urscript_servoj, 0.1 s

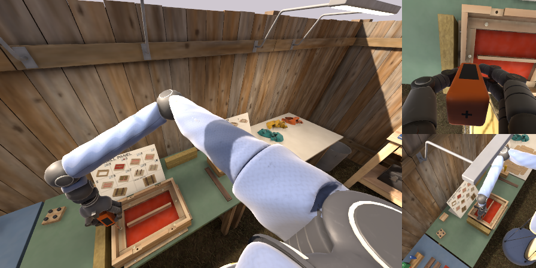R joints 91 -2 -109 99 -71 -3 -80, 589 225 202, 0 0 -100, 2 -100 0, 36, tips 0 -29 176, 15 29 177, -15 29 177. Torso joints 900. Base. Camera 136 -42 931, 71 -38 -60, -47 -88 0
servoj([1.5833, -0.0413, -1.8990, 1.7265, -1.2443, -0.0437, -1.3987])
rq_move(195)
set_thumb([0.000, -0.029, 0.176])
set_index([0.015, 0.029, 0.177])
set_middle([-0.015, 0.029, 0.177])
set_torso([0.900])
set_base([0.000, 0.000, 0.0000])

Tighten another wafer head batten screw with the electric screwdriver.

servoj([1.5841, -0.0410, -1.8982, 1.7271, -1.2449, -0.0430, -1.3984])
rq_move(220)
set_thumb([0.000, -0.003, 0.167])
set_index([0.015, 0.008, 0.170])
set_middle([-0.015, 0.007, 0.170])
set_base([0.000, 0.000, 0.0001])
